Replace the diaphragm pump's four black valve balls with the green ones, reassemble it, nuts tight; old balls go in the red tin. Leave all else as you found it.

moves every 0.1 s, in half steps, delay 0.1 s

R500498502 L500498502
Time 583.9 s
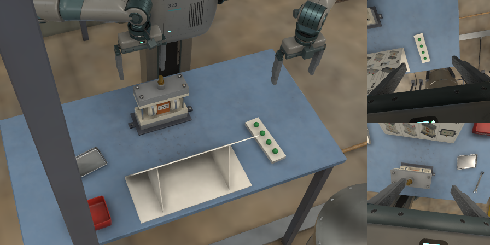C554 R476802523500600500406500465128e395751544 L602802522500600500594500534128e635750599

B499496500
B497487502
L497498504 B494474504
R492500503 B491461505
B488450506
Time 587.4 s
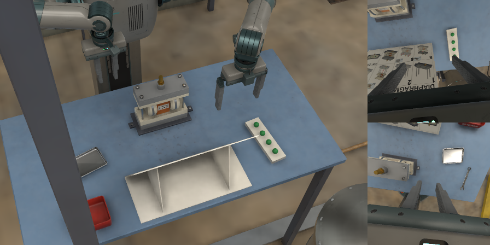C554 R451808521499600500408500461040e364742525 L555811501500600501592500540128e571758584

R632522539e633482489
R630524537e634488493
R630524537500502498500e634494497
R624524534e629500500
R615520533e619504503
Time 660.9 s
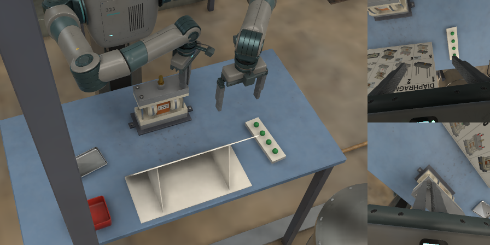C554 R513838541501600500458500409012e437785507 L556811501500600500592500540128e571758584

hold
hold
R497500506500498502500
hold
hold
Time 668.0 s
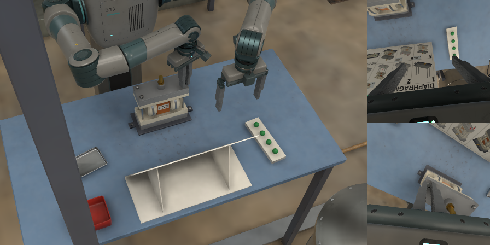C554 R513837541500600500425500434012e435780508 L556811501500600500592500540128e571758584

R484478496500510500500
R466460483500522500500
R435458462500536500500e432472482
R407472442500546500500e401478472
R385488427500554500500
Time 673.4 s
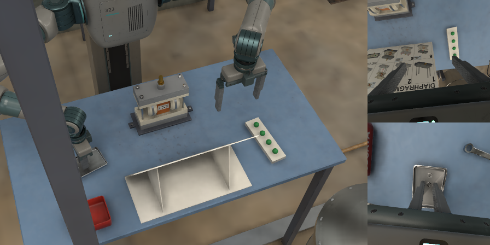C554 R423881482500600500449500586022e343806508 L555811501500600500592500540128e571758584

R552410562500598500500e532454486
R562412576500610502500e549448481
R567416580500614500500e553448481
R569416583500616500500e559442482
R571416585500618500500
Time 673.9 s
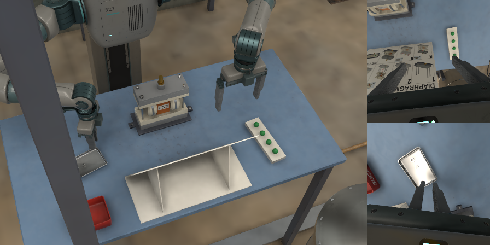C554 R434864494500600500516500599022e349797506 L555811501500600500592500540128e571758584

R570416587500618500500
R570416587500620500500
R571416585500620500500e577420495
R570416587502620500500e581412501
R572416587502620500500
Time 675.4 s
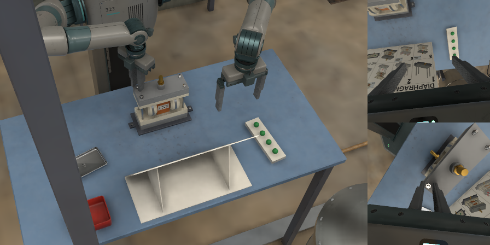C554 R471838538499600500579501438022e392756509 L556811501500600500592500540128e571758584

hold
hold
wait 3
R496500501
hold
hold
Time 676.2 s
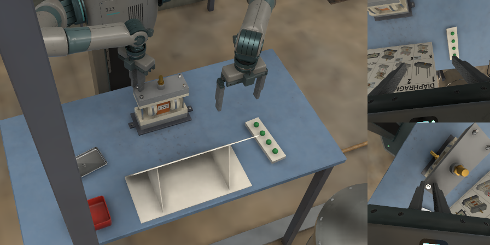C554 R470839538500600500579501438022e392757509 L556811501500600500592500540128e571758584

R498498500
hold
hold
hold
R498498502500500500484
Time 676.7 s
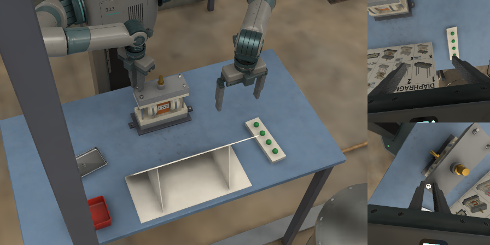C554 R470839537500600500579501438022e392757509 L555811501500600500592500540128e571758584

hold
R500498502
hold
R500498502498476498500
R500498502500432498500
R500498502500390498500
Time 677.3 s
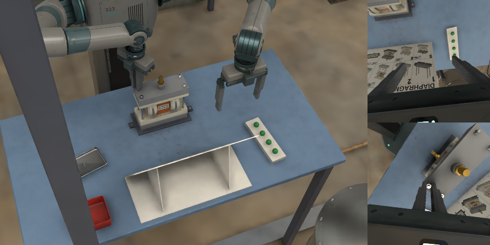C554 R470839538500600500582500443012e392757509 L555811501500600500592500540128e571758584

R500498502500366500500e505548477
R500498502500358500500
R500498502500354500500
R500498502500354500500
R500498502502354500500
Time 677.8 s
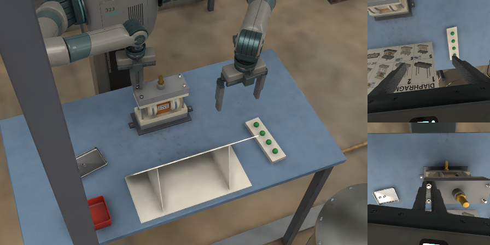C554 R470839538499600500595501532012e393766505 L555811501500600500592500540128e571758584

R500498502502354500500e507550481
R500498502502354498500
R500498502502354498500
R500498502502354498500
R500498502502354500500e510546485
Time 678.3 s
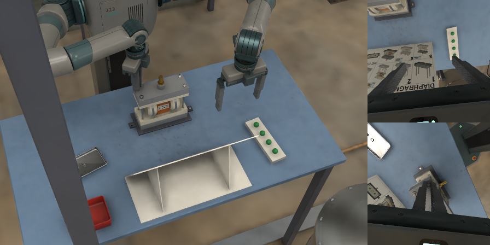C554 R470839538500600500522500598012e395775501 L555811501500600500592500540128e571758584

R500498502500352500500
R500498502500352500500
R500498502500354500500
R500498502502354500500
R500498502502354500500e513544492
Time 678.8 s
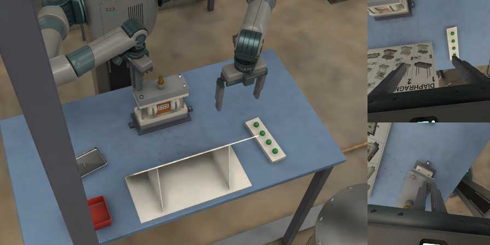C554 R470839538500600500421500561012e398787498 L555811501500600500592500540128e571758584

R500498502502354500500
R500498502500354500500
R500498502500354500500
R500498502500354500500
R500498502502354500500e517542496
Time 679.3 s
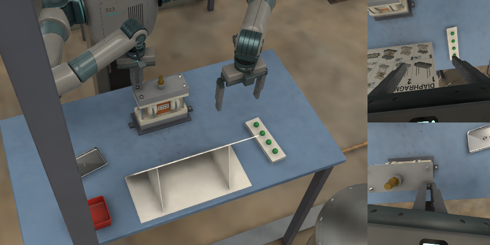C554 R470839538500600500404500473012e400793497 L555811501500600500592500540128e571758584

R500498502502352500500
R500498502500354500500e504516499
R500498502500356500500e502512498
R500498502500378500500
R500500502500420500500
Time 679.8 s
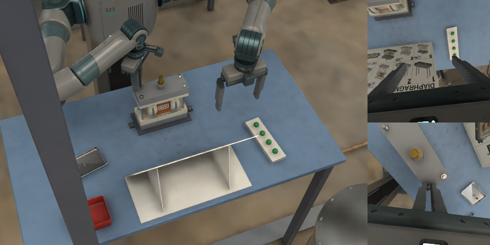C554 R470839538500600500472500404012e402799496 L555811501500600500592500540128e571758584

hold
hold
hold
hold
R500500502500500498510
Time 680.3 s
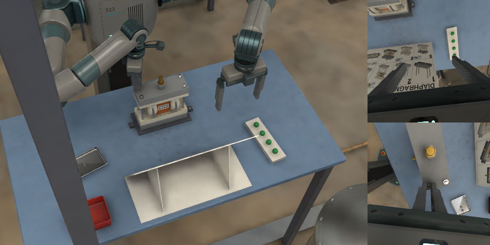C554 R470839538500600500497500400012e403801496 L555811501500600500592500540128e571758584

hold
hold
hold
R497498504500506500500e494488501
R499498504500540500500e477436507
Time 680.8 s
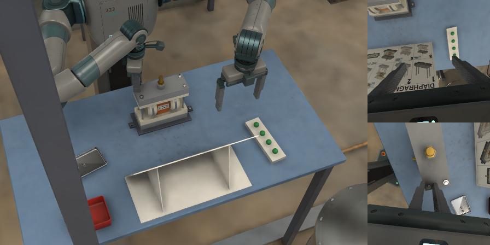C554 R470839538500600500497500400022e403801496 L556811501500600500592500540128e571758584

R500496502500584500500e455380516
R498496500500620500500e452372521
R498496502500638500500
R498498502500642500500
R498498502500644500500e484456512
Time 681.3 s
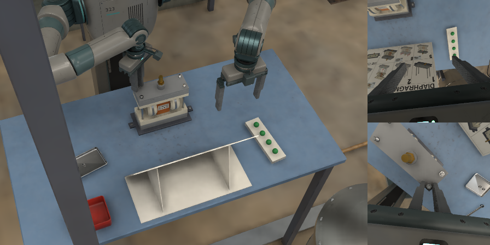C554 R470839538500600500430500429022e396780499 L555811501500600500592500540128e571758584

R498498500498644500500
R498498502498644498500e486456514
R497498504498640498500
R498498502500638498500
R500498502500638500500
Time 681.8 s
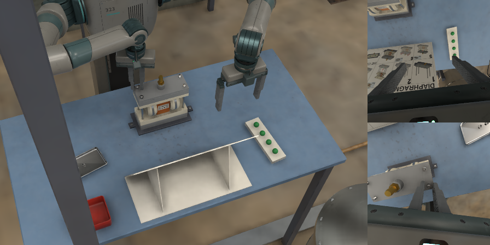C554 R470839538500600500402500520022e394771502 L555811501500600500592500539128e571758584

R500498500500640500500
R500498502500642500500
R500498502500644500500
R498498502498644500500e493456519
R498498502498644500500
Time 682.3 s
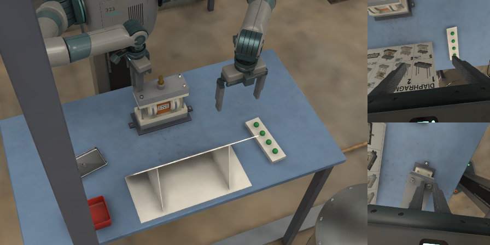C554 R470839538499600500455499589022e393766505 L555811501500600500592500540128e571758584

R498498502498642500500
R500498502498642498500e496452528
R500498502498642500500
R500498502498644500500
R498498502500644500500e501448533
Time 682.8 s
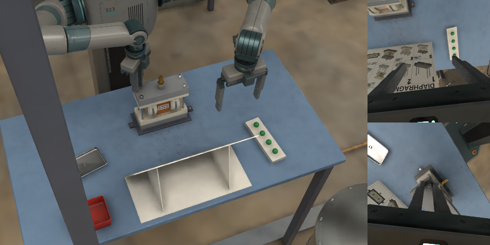C554 R470839538500600500551500586022e392755510 L555811501500600500592500540128e571758584

R498498502500644498500
R498498502500642498500
R498498502498642500500e508444542
R500496502498642500500
R500496502498640500500
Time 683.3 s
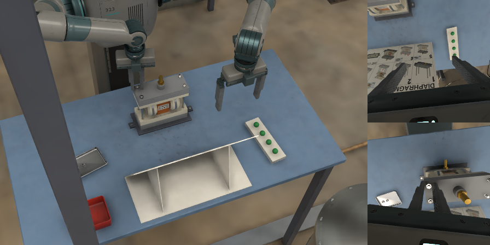C554 R470839538500600500600500493022e393742520 L555811501500600500592500540128e571758584

R500496502500608500500
R498498502500564500500
hold
R498500500500506500484
hold
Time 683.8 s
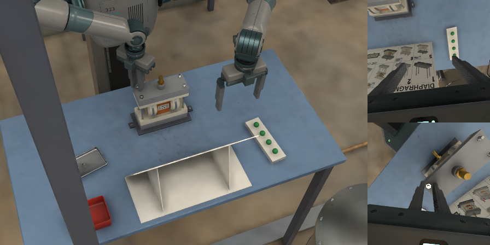C554 R470839538500600500585500448022e394736524 L556811501500600500592500540128e571758584

hold
R500498502
R500498502500498500500
R500498502500464500500
R500498502500420500500e494534469
R500498502500382500500
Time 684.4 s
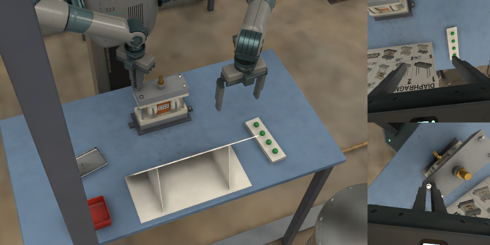C554 R470839538500600500587500451012e394737524 L555811501500600500592500539128e571758584

R500498502500364500500
R500498502500358500500
R500498502502358500500e494562455
R500498502502358500500
R500498502502358500500
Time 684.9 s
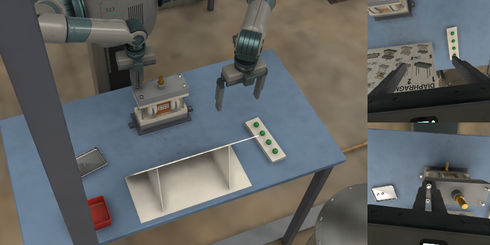C554 R470839538500600500593501538012e392747515 L555811501500600500592500540128e571758584

R500498502502358498500e497560463
R500498502502358498500
R498498502502356498500
R498498502500356500500e502556470
R498498502500356500500
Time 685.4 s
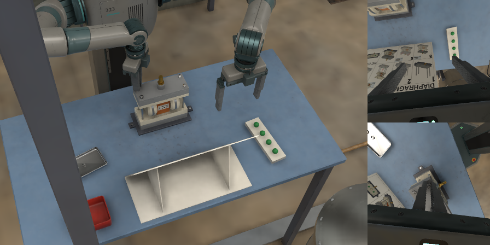C554 R470839538500600500518500598012e392758508 L555811501500600500592500540128e571758584

R498498502500358500500e505550477
R498498502500358500500
R498498502502358500500
R498498502502356500500e509548481
R500498502502356500500
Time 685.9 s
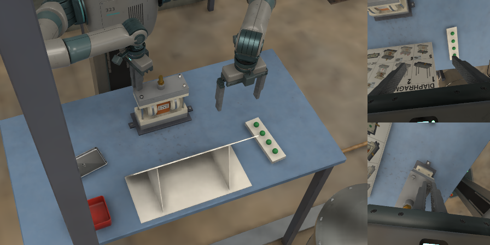C554 R470838538500600500427500568012e393769503 L556811501500600500592500540128e571758584

R500498502500356500500
R500498502500358500500
R500498502500358500500e510546485
R500498502500358500500
R500498502500356500500
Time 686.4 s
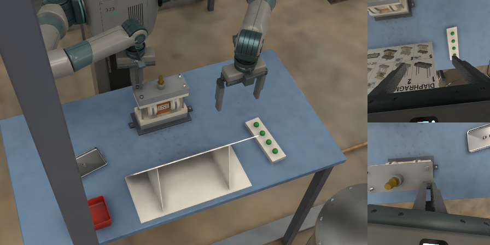C554 R470838538500600500403500474012e395778500 L555811501500600500592500540128e571758584

R500498502500356500500e512548488
R500498502500356500500
R500500502502360500500e513542492
R500500502502392500500
hold
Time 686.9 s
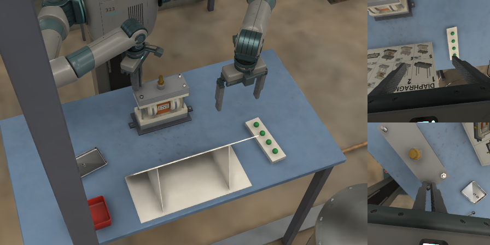C554 R470838538500600500470500405012e398787498 L555811501500600500592500540128e571758584

R500500502500474500500
hold
hold
hold
R500500502500500500510
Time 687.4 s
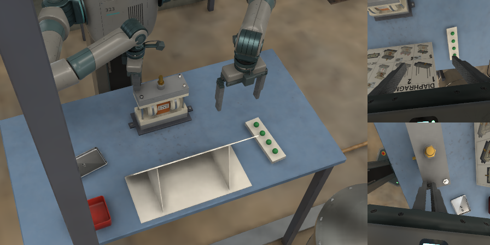C554 R470838538500600500497500400012e398789498 L555811501500600500592500540128e571758584

hold
hold
R500498502
R500498502500518500500
R500498502498558500500
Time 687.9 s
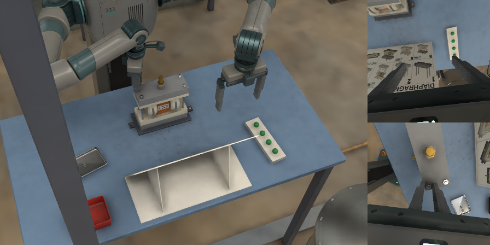C554 R470839537500600500497500400022e398789497 L556811501500600500592500540128e571758584

R498498502498600500500
R498498502498628500500e487462508
R498498502500640498500
R498496502500642498500
R497498504500642498500e486458512
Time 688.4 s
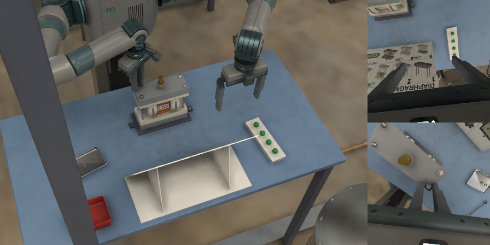C554 R470839537500600500431500428022e397783499 L555811501500600500592500540128e571758584

R499498504500642500500
R500498502500644500500
R500498502500644500500
R498498502500644500500e490458515
R498498502500644500500
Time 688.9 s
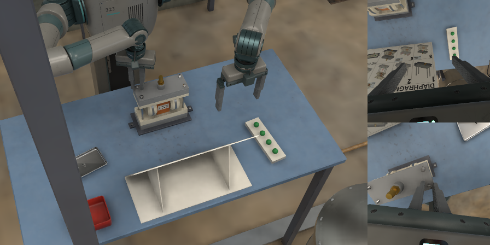C554 R470839538500600500402500519022e394775501 L556811501500600500592500540128e571758584

R498498502498644500500
R500498502498642500500e491454519
R500498502498642500500
R500498502498642500500
R498498502498644498500e493452523
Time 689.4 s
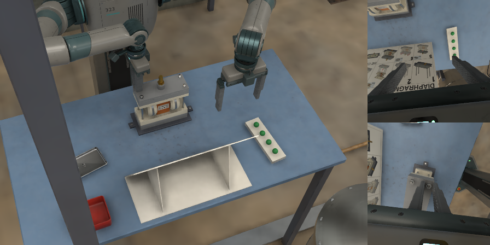C554 R470839538499600500464500593022e393765505 L556811501500600500592500540128e571758584

R498498502500644498500
R498496502500644498500
R500498502500642500500e498450528
R500498502498642500500
R500498502498642500500
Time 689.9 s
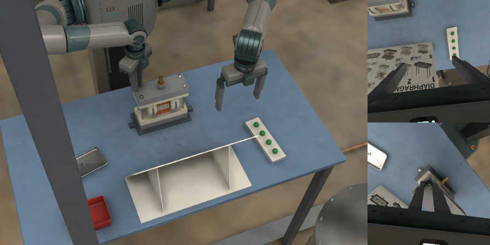C554 R470839538500600501560500580022e392755510 L555811501500600500592500540128e571758584

R498496502498644500500e505446537
R498496502500644500500
R498498502500644500500
R500498502500642500500e512442546
R500498502500626500500
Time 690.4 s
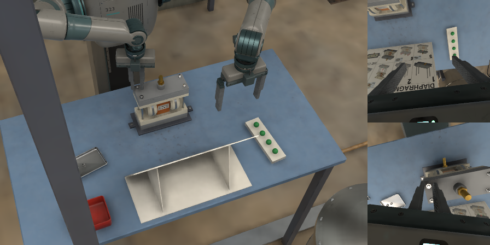C554 R470838538500600500600500492022e392743518 L555811501500600500592500540128e571758584

R498498500498584500500
R498498502
R498498502500514500500
R498498502500504500484
hold
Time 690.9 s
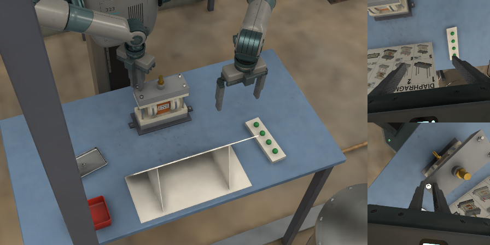C554 R470838538500600500585500448020e394736524 L556811501500600500592500540128e571758584

hold
hold
R500498502500482500500
R500498502500442500500
R500498502500400500500
R500498502500372500500
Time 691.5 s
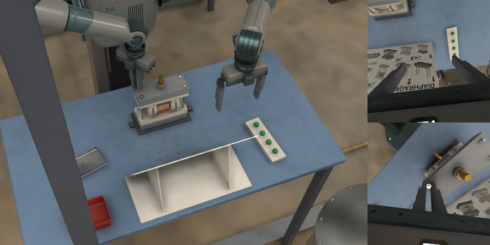C554 R470838538500600500593500462012e393739522 L555811501500600500592500540128e571758584

R500498502502360500500e491564450
R500498502502358498500
R500498502502358498500
R500498502502358498500e496560459
R500500502500356498500
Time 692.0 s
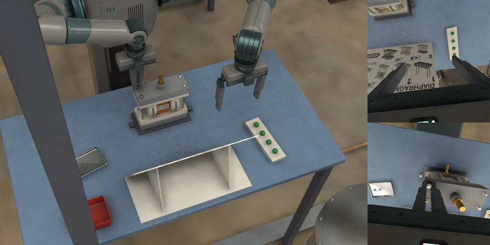C554 R470838538499600500589501546012e392749514 L556811501500600500592500540128e571758584

R500500502500356500500
R500500502500356500500
R500500502502358500500e502556470
R500500502502358500500
R500500502502358500500
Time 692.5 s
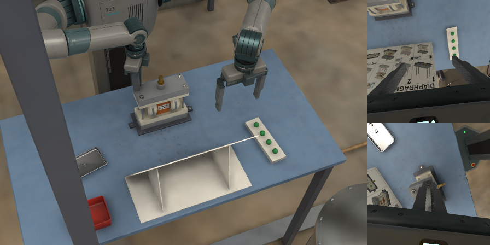C554 R470838538500600499508501600012e392760508 L555811501500600500592500540128e571758584

R500500502502356500500e507552477
R500500502502356500500
R500500502502356500500
R500500502502358500500
R500500502502358500500e509552481
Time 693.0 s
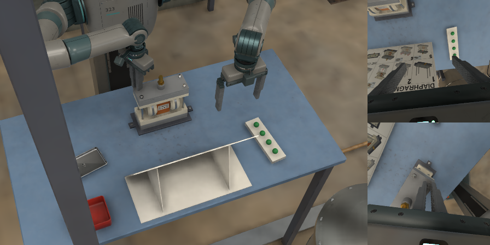C554 R470838538500600500420500560012e393769503 L555811501500600500592500540128e571758584

R500500502500358500500
R500500502500356500500
R500500502500356500500e510548485
R500500502502356500500
R500500502500358500500
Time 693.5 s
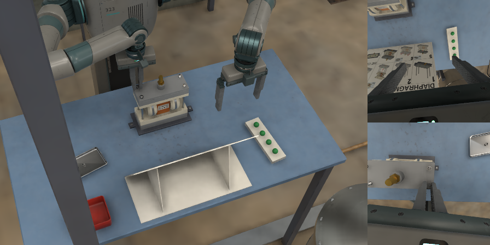C554 R470838538500600500407500464012e395779500 L555811501500600500592500540128e571758584

R500500502500358500500e514544490
R500500502500356500500
R500500502500372500500
R500500502500414500500
hold
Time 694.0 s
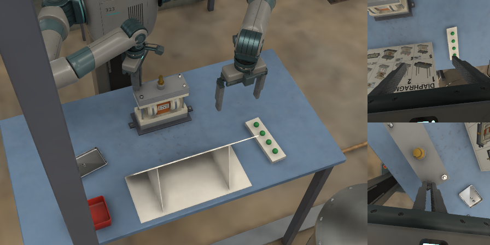C554 R470838538500600500479500402012e398788498 L555811501500600500592500540128e571758584

R500500502500486500500
hold
hold
R500500502500500500510
hold
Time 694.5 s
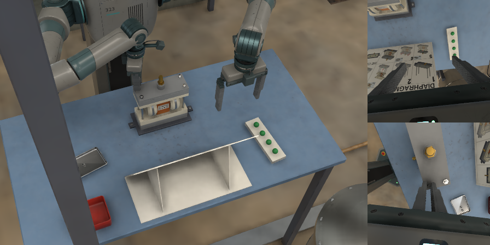C554 R470838538500600500497500400012e399790497 L555811501500600500592500540128e571758584

R500500502500504500500
R498498502500536500500
R497498504500580500500e489474505
R498498502500618500500
R500498502500636500500
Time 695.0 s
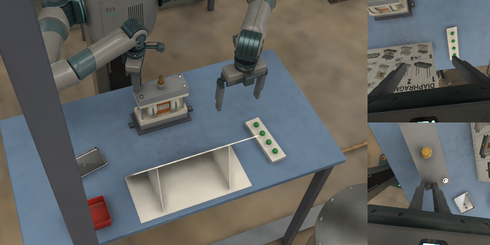C554 R470838537500600500481500402022e398789498 L556811501500600500592500540128e571758584

R500498502500642500500e484458510
R498498502498642500500
R498496502498642500500
R497498504498642500500
R500498502500644498500e488460512
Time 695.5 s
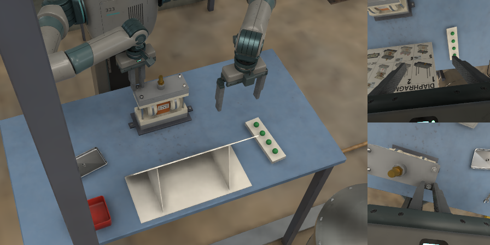C554 R470838537500600500408500460022e396779500 L556811501500600500592500540128e571758584

R500498502500644498500
R500498502500644498500
R498498502500642500500e490456517
R498498502500642500500
R498498502500644500500
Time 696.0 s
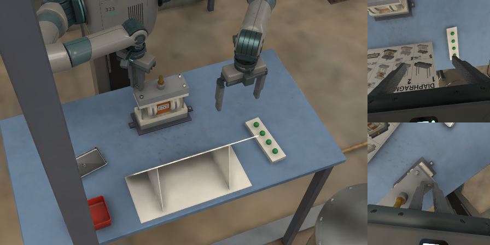C554 R470838538500600500417500556022e393770503 L555811501500600500592500540128e571758584

R500498502498644500500e493454521
R498498502498644500500
R498498502498642500500
R498498502500642500500e496450526
R500498502500642500500
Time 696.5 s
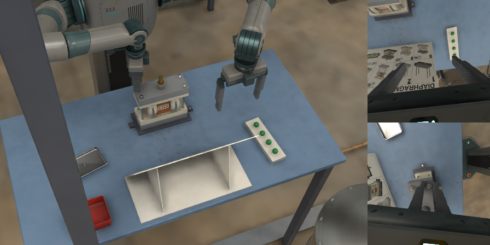C554 R470838538500600500504500600022e392760507 L555811501500600500592500540128e571758584

R500496502498644500500
R500498502498644500500
R500498502498644500500e503446535
R498498502498642500500
R498496502498642500500
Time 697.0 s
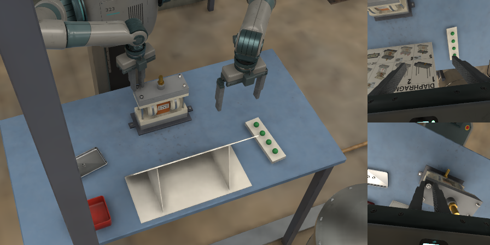C554 R470838538500600500586500550022e392750514 L555811501500600500592500540128e571758584

R498498502498642500500
R498498502500640500500e512444546
R498498502500608500500
R498498502500564500500
R500498502
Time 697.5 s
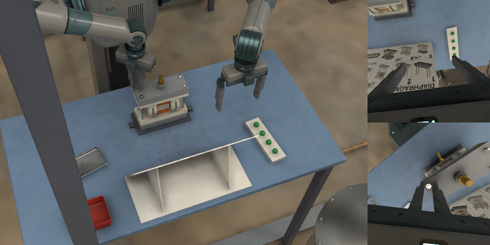C554 R470838538500600500588501453022e394736524 L556811501500600500592500540128e571758584

R500498502500506500484
hold
R498498502
hold
R498498500498498498500
R498498500500464500500
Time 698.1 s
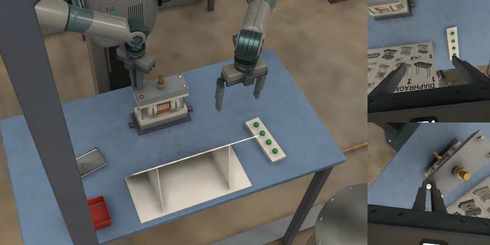C554 R470838538500600501585501448012e394736524 L555811501500600500592500540128e571758584

R500498500500420500500
R500498500500382500500
R500498500500364498500
R500498502500358498500e492562454
R500498502500358498500
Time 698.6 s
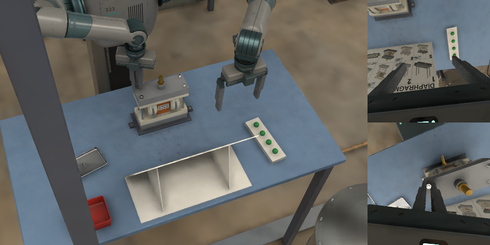C554 R470838538500600500600500508012e392746516 L555811501500600500592500540128e571758584

R500498502500358500500
R500498502500358500500
R500498502502356500500e499560464
R500498502502356500500
R500498502502356500500
